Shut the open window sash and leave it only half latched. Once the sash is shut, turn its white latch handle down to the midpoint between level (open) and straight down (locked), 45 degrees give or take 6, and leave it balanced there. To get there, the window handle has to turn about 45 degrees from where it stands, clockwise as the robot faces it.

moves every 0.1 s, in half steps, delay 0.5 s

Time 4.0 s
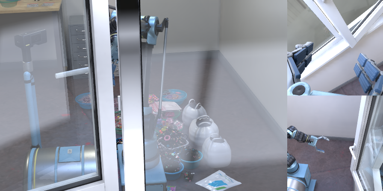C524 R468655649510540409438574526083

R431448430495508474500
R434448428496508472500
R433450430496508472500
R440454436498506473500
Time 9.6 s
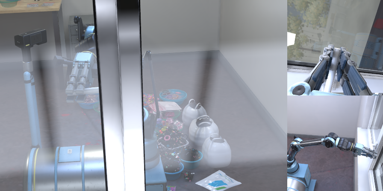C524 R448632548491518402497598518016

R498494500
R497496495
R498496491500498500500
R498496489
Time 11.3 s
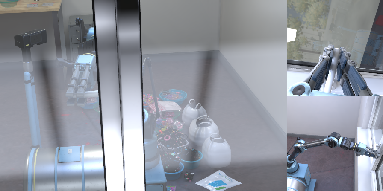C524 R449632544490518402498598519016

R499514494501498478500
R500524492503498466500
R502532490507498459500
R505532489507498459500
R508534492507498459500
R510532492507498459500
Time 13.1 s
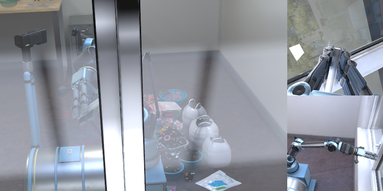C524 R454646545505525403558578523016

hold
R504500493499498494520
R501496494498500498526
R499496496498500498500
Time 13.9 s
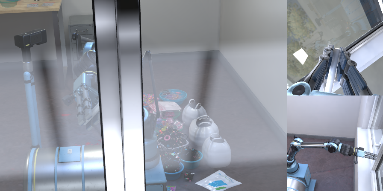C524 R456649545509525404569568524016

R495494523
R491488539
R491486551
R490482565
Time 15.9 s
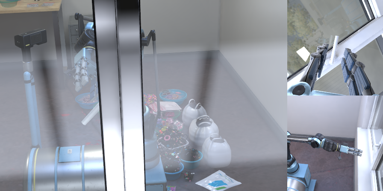C524 R454640578509524403570568523042

hold
hold
hold
hold
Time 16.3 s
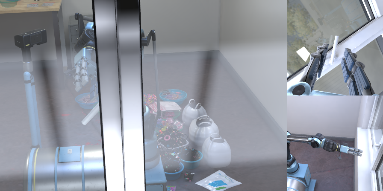C524 R454640578509524403570568523042

hold
hold
hold
hold
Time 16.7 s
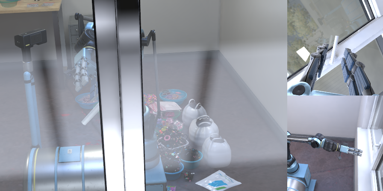C524 R454640578509524403570568523042

done
